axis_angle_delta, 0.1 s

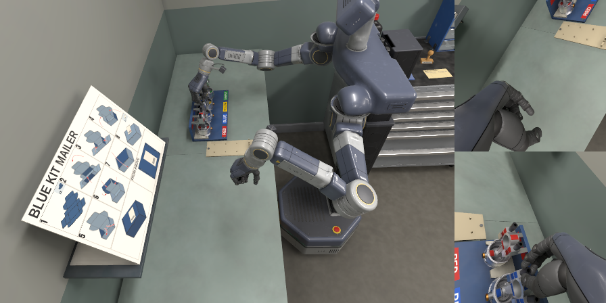R 647 -162 157, 0 0 -100, 68 73 0, 4, tips 15 37 124, 24 57 126, 6 55 125, -10 40 64, -21 39 57. L 419 372 241, -24 11 -96, -88 40 26, 12, tips 15 -27 124, 15 -65 125, 7 -43 74, -10 -40 66, -22 -39 60. Base. Camera 408 928 1074, 9 -64 -77, -100 -3 -9

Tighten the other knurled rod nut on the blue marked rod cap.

right position: -0.1 0.0 -0.1; rotation: 0.00 0.00 -1.00 14.0; gripper: 0.0; thumb: 0.2 1.3 -0.5; index: -0.2 -0.9 -0.3; middle: 0.0 -0.6 -0.3; ring: 0.0 0.0 -0.2; little: 0.1 0.1 -0.3
left position: 0.0 0.0 0.0; gripper: 1.2; thumb: 0.0 0.0 0.0; index: -0.1 0.0 0.0; middle: 0.0 0.0 0.0; ring: 0.0 0.0 0.0; little: 0.0 0.0 0.0
base: 0.0 0.0 0.0
